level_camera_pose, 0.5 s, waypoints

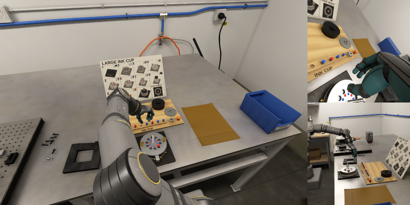R -40 501 460, 1 100 0, 82 -1 57, 22, tips 13 22 104, 20 56 105, 6 57 105. Base. Camera 661, 0 65 76, 100 0 0
R490625365501600500582499557022t500500500i500500500m500500500 B500500500

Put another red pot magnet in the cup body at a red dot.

R475644382500600500580500560022
